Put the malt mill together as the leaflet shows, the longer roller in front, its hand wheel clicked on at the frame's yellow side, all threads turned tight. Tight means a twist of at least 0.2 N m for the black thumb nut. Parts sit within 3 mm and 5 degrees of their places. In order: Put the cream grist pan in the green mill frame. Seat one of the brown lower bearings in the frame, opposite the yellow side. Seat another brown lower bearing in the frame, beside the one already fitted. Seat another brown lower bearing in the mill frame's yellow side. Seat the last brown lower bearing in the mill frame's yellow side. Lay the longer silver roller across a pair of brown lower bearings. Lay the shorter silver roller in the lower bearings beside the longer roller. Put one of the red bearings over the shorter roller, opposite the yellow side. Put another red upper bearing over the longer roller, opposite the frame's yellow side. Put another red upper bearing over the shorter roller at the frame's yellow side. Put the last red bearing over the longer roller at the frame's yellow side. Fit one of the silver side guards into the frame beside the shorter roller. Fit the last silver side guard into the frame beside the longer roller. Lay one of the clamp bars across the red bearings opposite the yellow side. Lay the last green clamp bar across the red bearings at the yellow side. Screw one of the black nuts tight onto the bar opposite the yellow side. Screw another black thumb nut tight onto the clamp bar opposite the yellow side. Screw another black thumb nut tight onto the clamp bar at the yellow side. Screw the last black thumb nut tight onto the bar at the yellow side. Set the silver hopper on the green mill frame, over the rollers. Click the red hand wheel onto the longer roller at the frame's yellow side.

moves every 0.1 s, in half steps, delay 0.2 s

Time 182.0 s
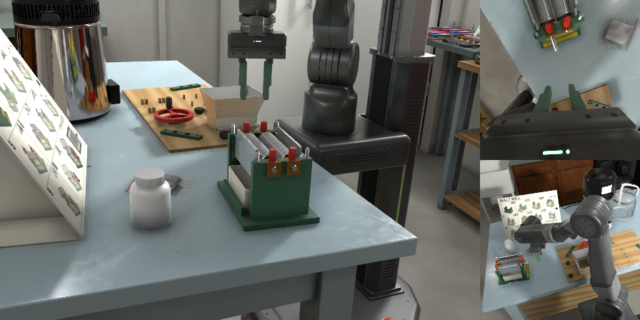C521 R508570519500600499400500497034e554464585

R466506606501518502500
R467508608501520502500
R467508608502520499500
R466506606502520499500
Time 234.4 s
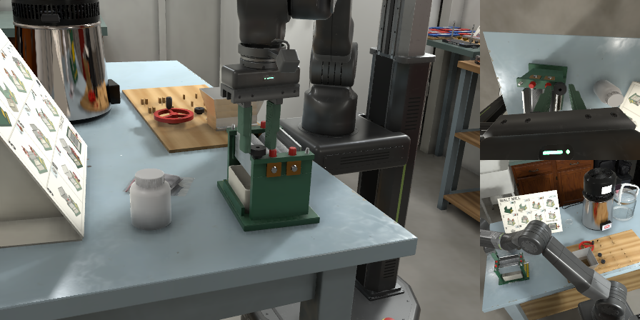C521 R508573450500600500416500446034e545494533

R501496502500380500500
R501498502498382501500
R502498503498382501500
R502498503500380500484
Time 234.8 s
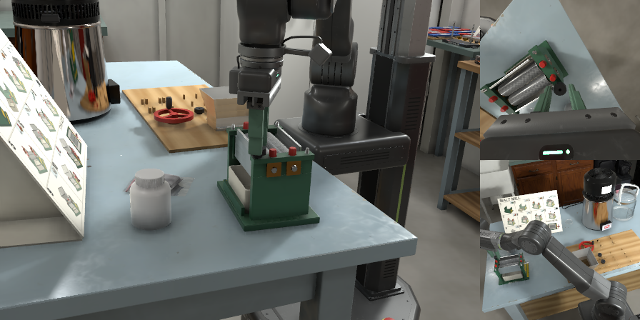C521 R508573450500600500489500401034e545494533

R501498502500380500500
R501498502500398500500
R500496504500482500500
R499498503498570501500
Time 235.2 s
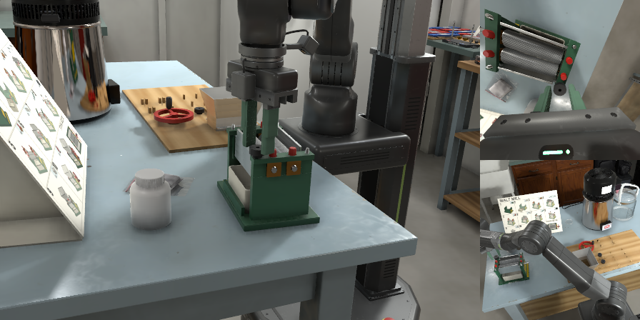C521 R508573450500600500571500430034e545494533

R501498502498610501500
R501498502500618500500
R501498502500620500500
R501498502500620500490
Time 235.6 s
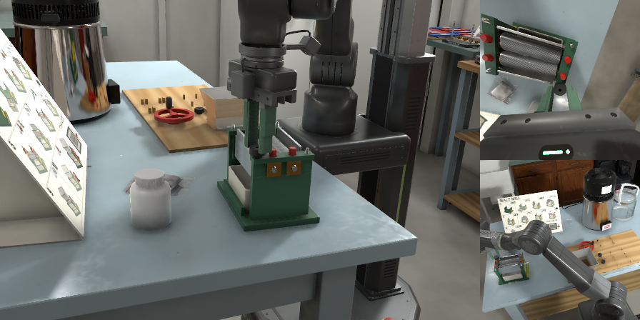C521 R508573450500600499549500413025e546494534

R502498503500618500500
R500498504500618500500
R500498504500620500500
R502498503500620500500
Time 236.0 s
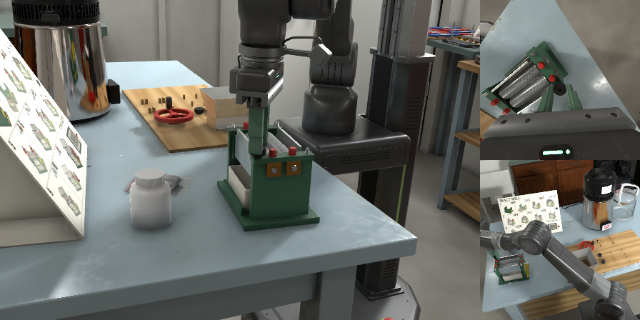C521 R508573450500600500463500407025e546494533

R502498503500618500500
R502498503500618500500
R502498503500620500500
R502498503498620501500
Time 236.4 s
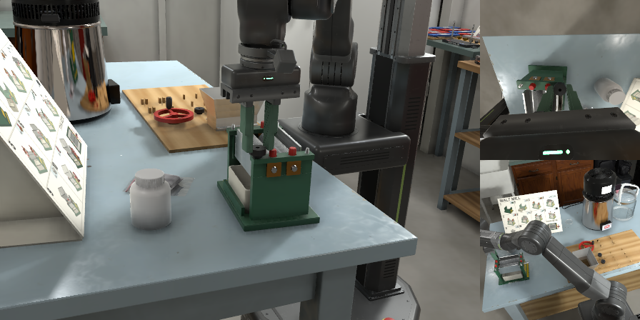C521 R508573450500600500404500471025e545494533

R502498503498618501500
R502498503500618500500
R502498503500618500500
R502498503500620500500
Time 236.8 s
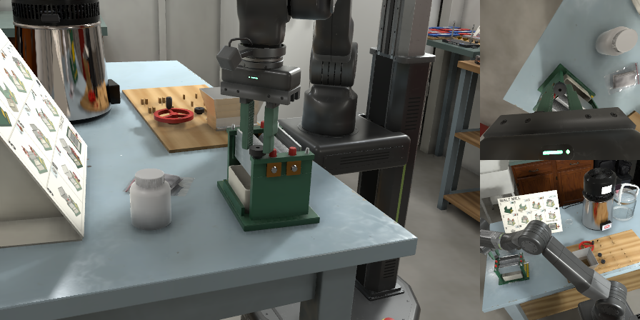C521 R508573450500600500417500556025e545494533

R502498503500620500500
R502498503500618500500
R502498503499618498500
R502498503499620498500
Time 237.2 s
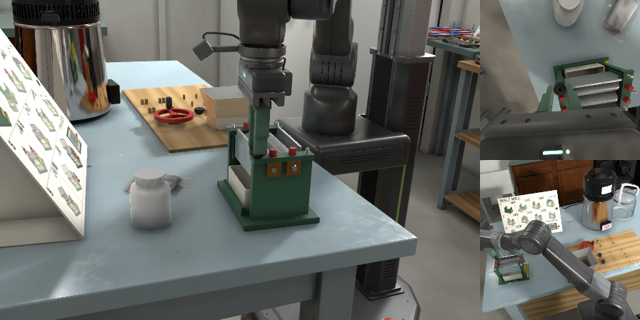C521 R508573450500600500493500600025e545494533

R502498503500620500500
R501498502500618500510
R501498502498618501509
R501498502498612501500
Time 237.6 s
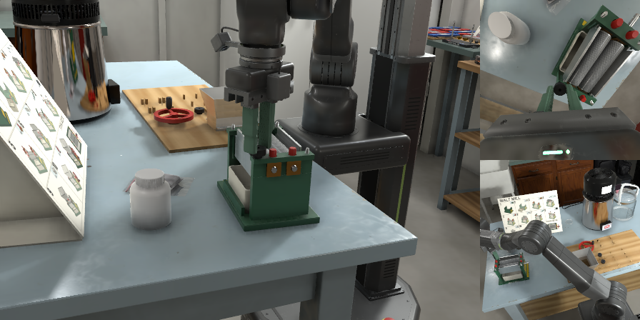C521 R508573450500600500573500568025e545494533

R501498502500570500500
R502498503500524500500
hold
hold
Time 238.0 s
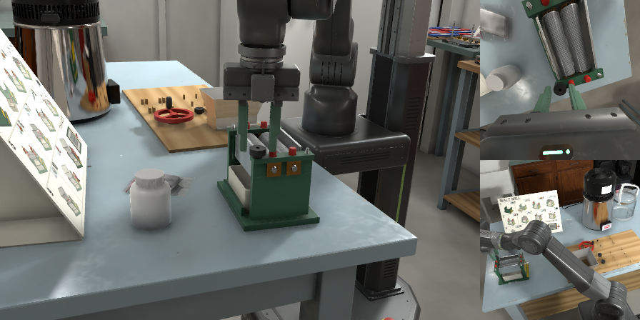C521 R508573450500600500600500501034e545494533

hold
hold
R501498502500450500500
R501498502500402500500
R501498502500384500500
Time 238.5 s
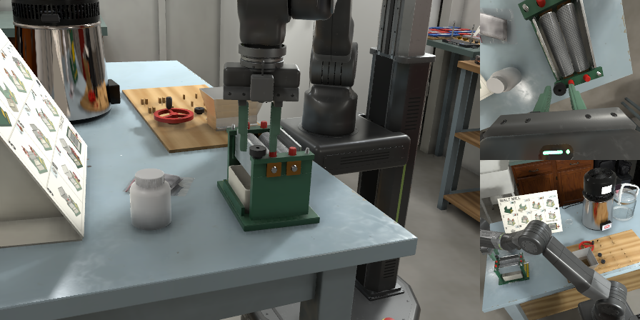C521 R508573450500600500600500500034e545494534

R501498502500382500500
R501498502500380500500
R500498504500380500500
R500498504500382500500
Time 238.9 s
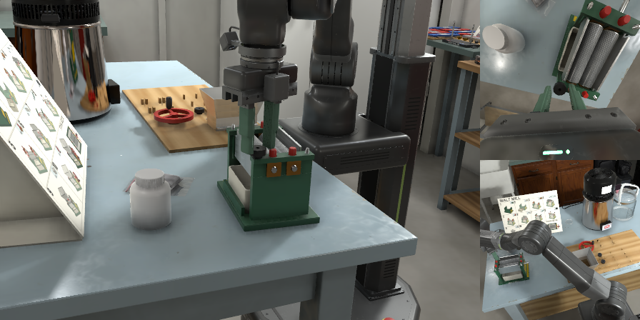C521 R508573450500600500570500572034e545494533

R501496502500382500500
R501498502500382500500
R502498503500380500500
R502498503500380500500
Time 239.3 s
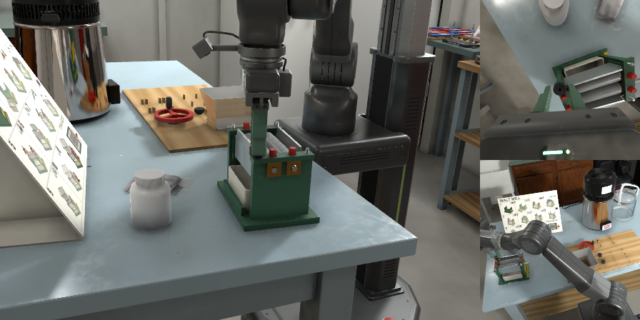C521 R508573450500600500487500599034e545494533

R501498502500382500500
R501498502500382500500
R499498503500382500500
R500498504500382500500
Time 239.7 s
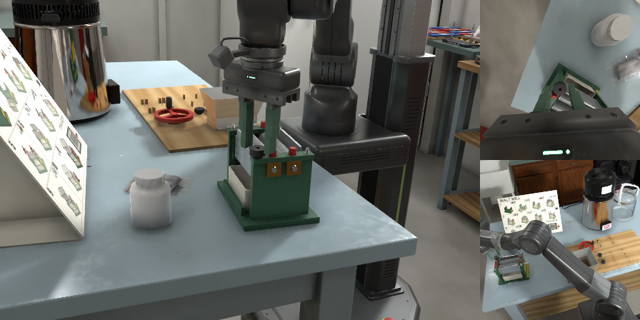C521 R508573450500600500415500552034e545494533

R501498502500380500500
R501496502500380500500
R501498502501382502500
R502498503498382501500
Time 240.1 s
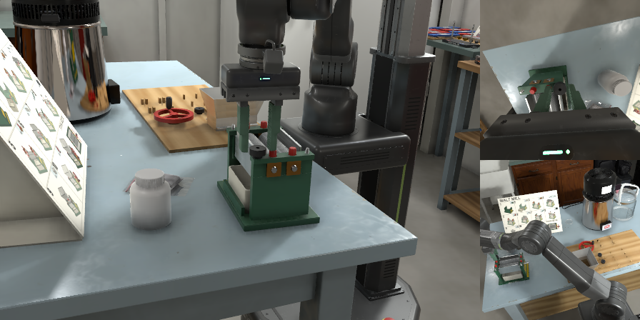C521 R508573450500600500406500466034e545494533

R502498503500382500500
R499496503500382500500
R501498502500380500500
R501498502500380500500
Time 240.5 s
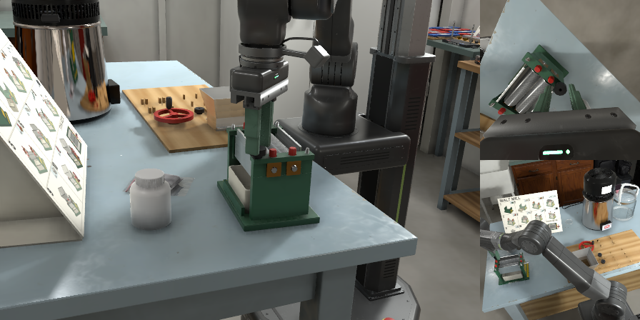C521 R508573451500600500467500406034e545494533

R501498502500382500466
R501498502500382500500
R502498503498390501500
R502498503498430501500
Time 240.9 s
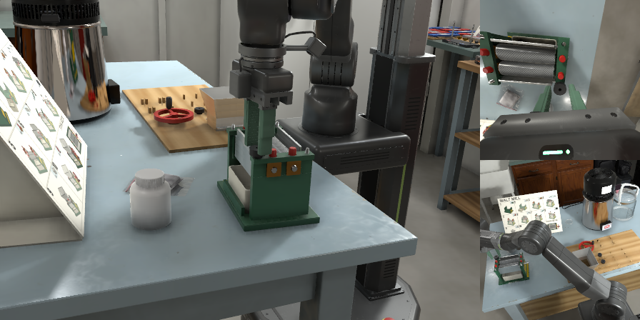C521 R508573450500600500553500415034e545494533

hold
hold
R502498503500500500500
hold
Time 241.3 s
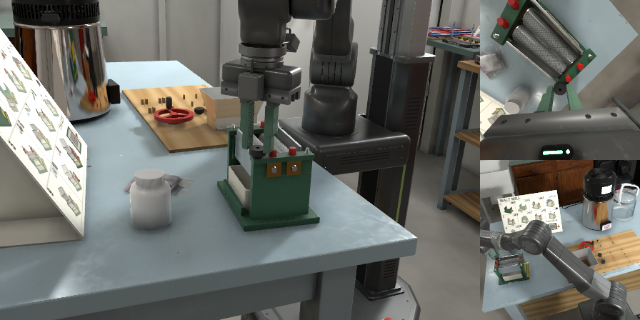C521 R508573450499600499589500454025e546494534

hold
R502498503500546500500
R502498503500592500500
R502498503500608500500
R502498503499608498500
R502498503499608498500
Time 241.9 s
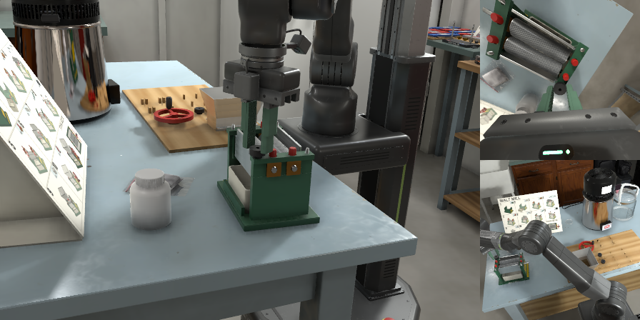C521 R508573450499600500569500428025e546494534

R502498503499610498500
R502498503500610500500
R502498503500608500500
R502498503500608500500
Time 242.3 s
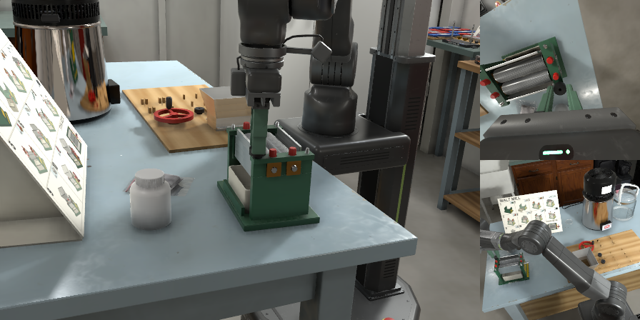C521 R508573450499600500494500400025e546494533

R502498503500608500500
R502498503498608501500
R502498503498610501500
R502498503498610501500
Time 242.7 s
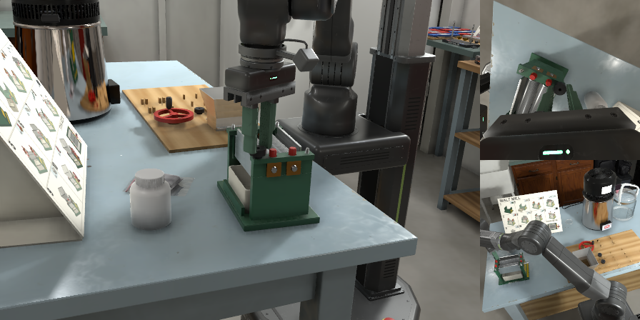C521 R508573450500600501424500435025e545494533

R502498503500608500500
R502498503500608500500
R502498503500608500500
R501498502498608501500
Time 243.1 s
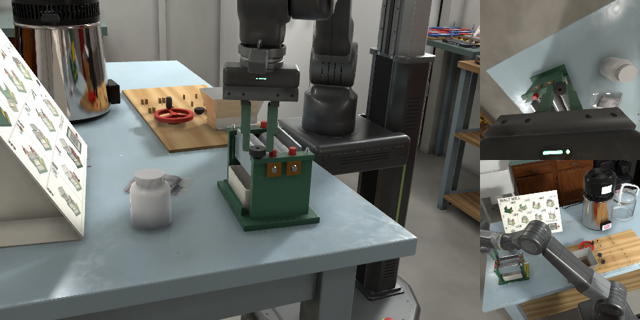C521 R508573450500600500401500512025e545494533

R501498502498610501500
R501498502500610500500
R502498503500604500500
R502498503500580500500
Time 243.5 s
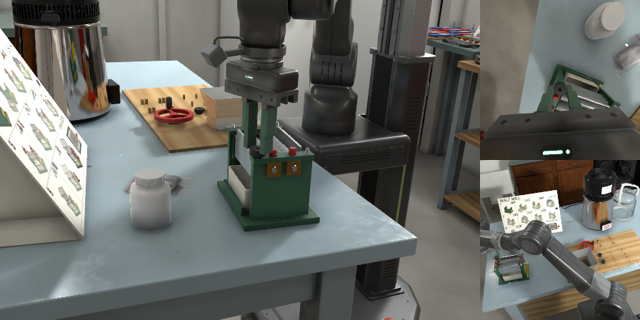C521 R508573450500600500440500580025e545494533

R502498503500500500500
hold
hold
hold
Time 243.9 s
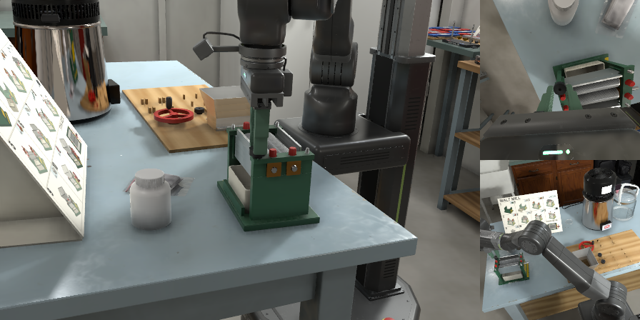C521 R508573450500600500481500598025e545494533

hold
R501498502500500500500
R501498502500512500500
R501498502500526500500
R499498503500534500500
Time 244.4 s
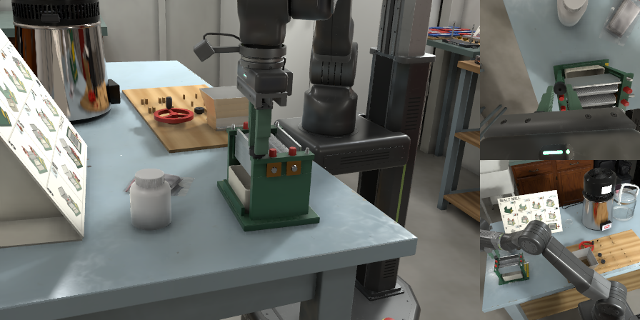C521 R508573450500600500477500597025e545494533

R499498503500534500500
R499498503500534500500
R501498502500536500500
R502498503500536500500
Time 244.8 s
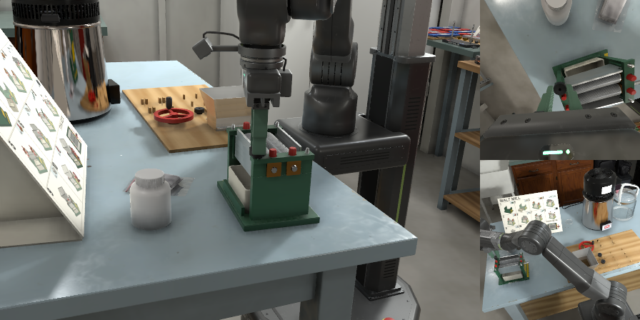C521 R508573450500600500498500600025e545494533

R502498503498534501500
R501498502498522501500
R499498503501510502500
hold
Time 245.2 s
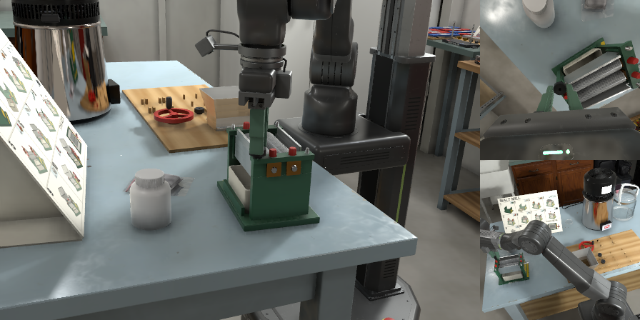C521 R508573450500600500521500598026e545494533

hold
R499498503500502500510
R499498503500502500508
hold
hold
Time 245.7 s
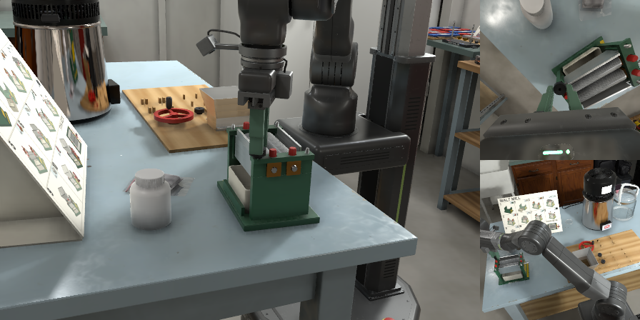C521 R508573450500600500523500597025e545494533

R502490503
R504474503
R503460514500496500507
R504456536500486500500
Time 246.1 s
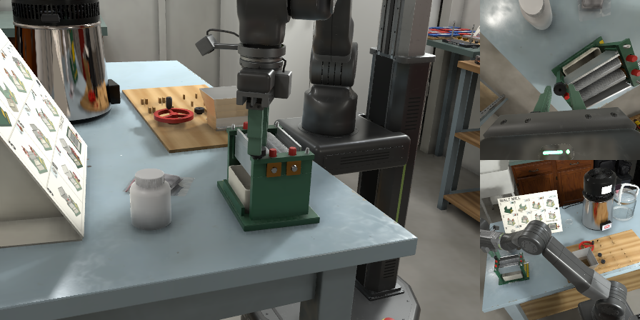C521 R508572450500600500523500597033e545494533

R504466564500472500500
R507486590500460500500
R508502604500452500500
R510508607500446500500
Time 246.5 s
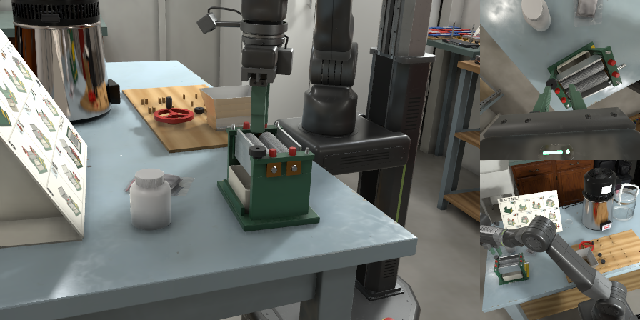C521 R509565458500600500512500599041e547487540

R509512605500444500500
R509512605502442499500
R507512606502438499500
R507512606500438500500
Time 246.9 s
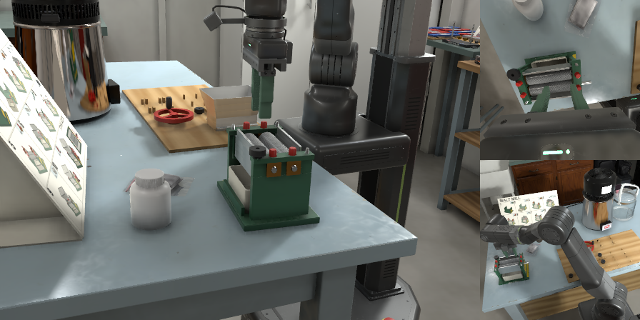C521 R511567480500600499474501596040e550475558

R510510607500436500500
R510510607503436501500
R509512605503436501500
R509514605500436500500
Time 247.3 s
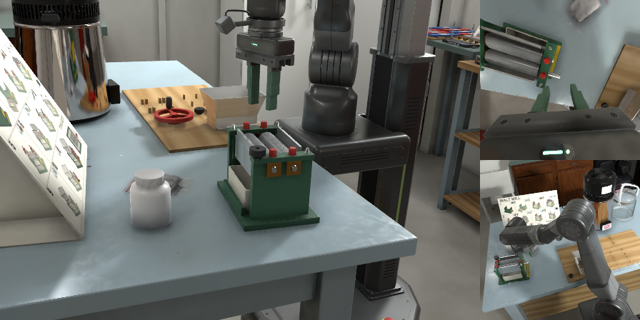C521 R512569503500600499433501574040e553467574

R507512606500436500500
R507512606502438499500
R506514604502440499500
R508518604500442500500
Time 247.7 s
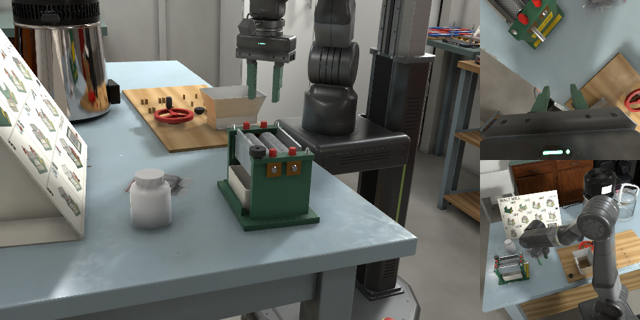C521 R514572525500600499406500534040e557463590

R507528599501444502500
R507542595501448502500
R504556573502454499500
R502566545502464499500
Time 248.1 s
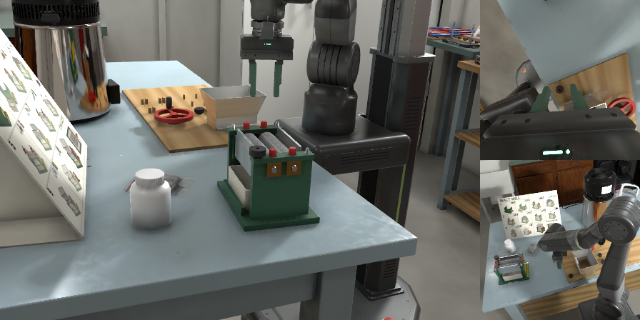C521 R516577548500600499400500490040e561461604

R500564521501476502500
R500546509
R502526503500498500500
R500510500
